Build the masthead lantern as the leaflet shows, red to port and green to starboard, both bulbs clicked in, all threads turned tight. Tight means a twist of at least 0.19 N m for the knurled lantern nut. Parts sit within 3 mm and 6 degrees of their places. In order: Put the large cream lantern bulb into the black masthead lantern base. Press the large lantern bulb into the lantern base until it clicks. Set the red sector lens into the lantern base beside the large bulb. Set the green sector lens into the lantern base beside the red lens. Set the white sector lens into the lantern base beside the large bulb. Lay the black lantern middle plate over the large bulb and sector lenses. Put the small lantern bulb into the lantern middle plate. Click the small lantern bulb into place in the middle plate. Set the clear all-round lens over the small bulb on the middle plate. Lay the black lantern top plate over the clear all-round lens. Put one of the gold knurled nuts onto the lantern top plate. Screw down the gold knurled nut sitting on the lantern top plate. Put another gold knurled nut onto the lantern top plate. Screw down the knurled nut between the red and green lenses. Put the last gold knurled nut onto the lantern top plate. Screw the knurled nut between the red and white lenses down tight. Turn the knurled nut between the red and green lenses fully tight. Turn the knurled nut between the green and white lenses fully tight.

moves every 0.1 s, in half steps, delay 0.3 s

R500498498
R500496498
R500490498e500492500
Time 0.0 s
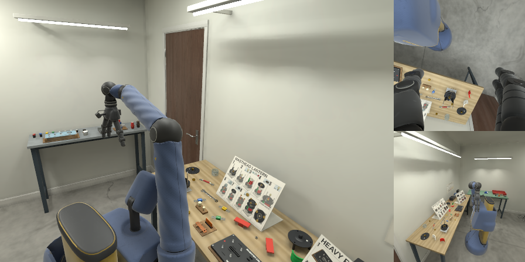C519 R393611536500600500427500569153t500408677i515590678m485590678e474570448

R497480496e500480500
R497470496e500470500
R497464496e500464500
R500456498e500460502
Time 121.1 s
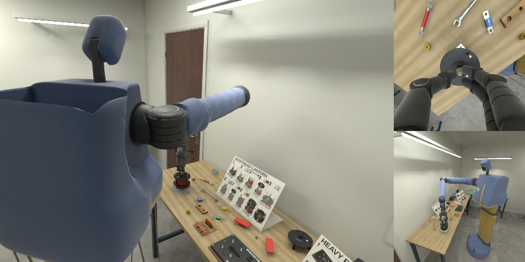C519 R481690604500600501476501403005t500485677i515512678m485514678e557550549

Rt500504498i500496498m500496498
R498504498t500516492i500486494m500487494
R498510498t500529483i500477487m500477488
R498512498t500532479i500474485m500475486
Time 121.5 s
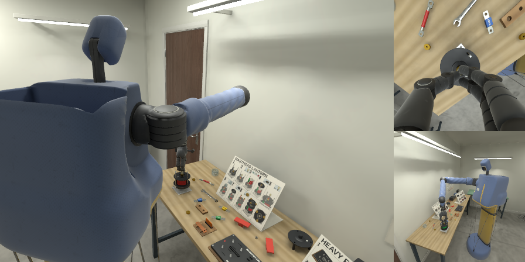C519 R481690604500600500476500403000t500491676i515506678m485508678e557550549

R498512498t500525485i500479489m500481490
R497514496t500518489i500484492m500486493
R497518494t500512493i500488495m500490496
R497520494t500507496i500493497m500495498
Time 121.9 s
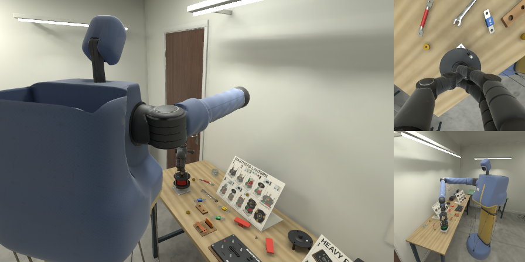C519 R481693604500600501476501403000t500497673i515503676m485504676e557551549

R499524494t500511493i500490495m500492496
R499524494t500509496i500493497m500495498
R499528494t500506497i500496498m500498499
Rt500503500i500499500m500501501
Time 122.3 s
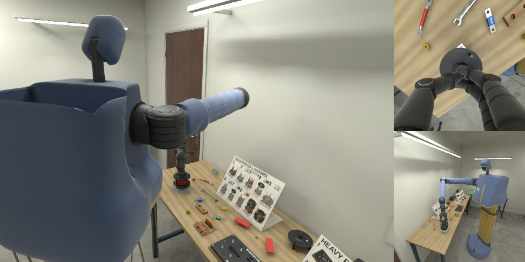C519 R481694604500600501476501403000t500494673i515503676m485503675e556553549

Rt500501501i500501501m500503502
Rt500501501
hold
R499526492
hold
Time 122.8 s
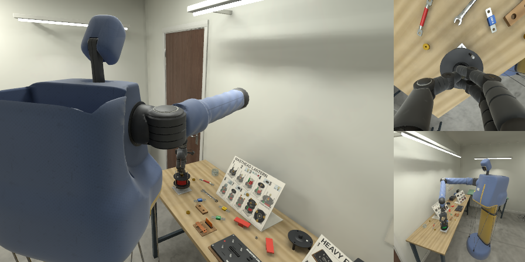C519 R481694604500600501476501403000t500493674i515502675m485503674e556553549

hold
R499530492
R499534492
R499536492
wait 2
R498522490
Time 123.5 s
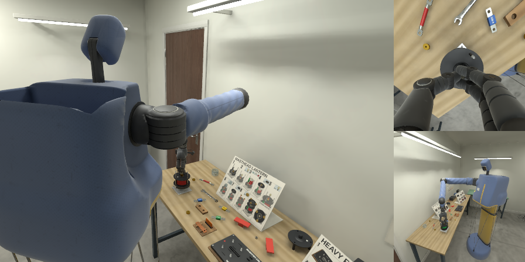C519 R481695605500600501476501403000t500492674i515502675m485502674e556554549

R498508490
R498486490e502490498
R496462489t500503500i500501501m500502502e505474495
R496446491t500498501i500504501m500506502e507464493
R497442494t500489502i500512501m500512502
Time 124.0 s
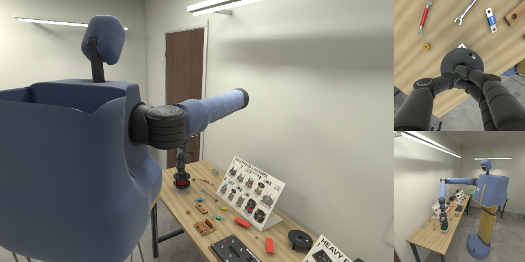C519 R481694605500600501476501403000t500492674i515502676m485503675e557553549

R497456496t500484502i500517501m500517502
R496470499t500486501i500515501
R498486500m500508500
hold
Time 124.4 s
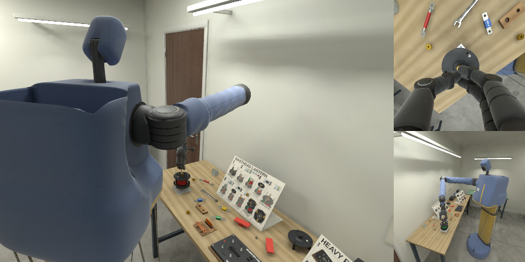C519 R481685603500600501476501403002t500487676i515510678m485512678e558546547

R498498498
hold
hold
hold
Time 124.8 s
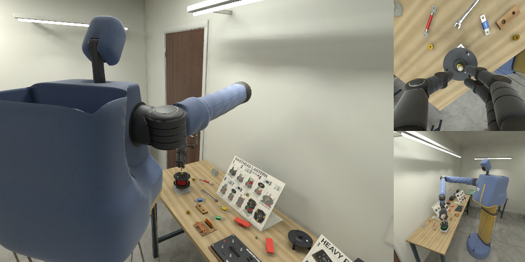C519 R481682604500600501476501403024t500476677i515522678m485522678e558545547

R507494505502496498500t500492500i500508500m500508500
R516490511504492497500t500483500i500517500m500516500
R530484521507486497500t500477500i500524500m500523500
R544482528511478494500t500482500i500519500m500519500
